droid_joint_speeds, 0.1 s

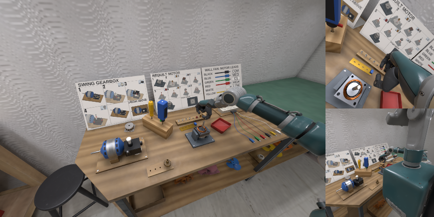R joints 85 72 -82 95 86 -53 10, 592 -319 947, 4 8 -100, 96 27 6, 11, tips 18 28 107, 18 65 108, 6 43 74, -10 40 66, -22 39 59. Torso joints 626. Base. Head -9 36. Camera 139 -19 1363, 80 -12 -59, -16 -99 0

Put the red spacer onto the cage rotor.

[-0.25, -0.62, 0.15, -1.32, 0.89, -0.11, -1.58, 0.89, 0.000, 0.000, 0.000, 0.000, 0.000, 0.000, 0.000, 0.000, 0.000, 0.000, 0.000, 0.000, 0.000, 0.000, 0.000, 0.000, 0.000, 0.000, 0.00, 0.00, 0.00]
